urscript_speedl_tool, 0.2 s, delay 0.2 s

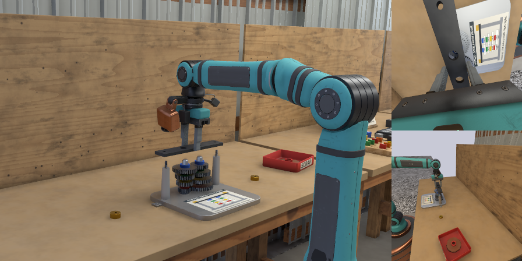R -4 361 1551, -1 100 0, 71 1 -70, 44. Camera 525, 1 20 98, 100 -3 0

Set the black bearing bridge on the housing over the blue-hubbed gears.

speedl(in_tool([0.002, 0.000, 0.010, -0.01, 0.00, 0.00]), a=5)
rq_move(177)
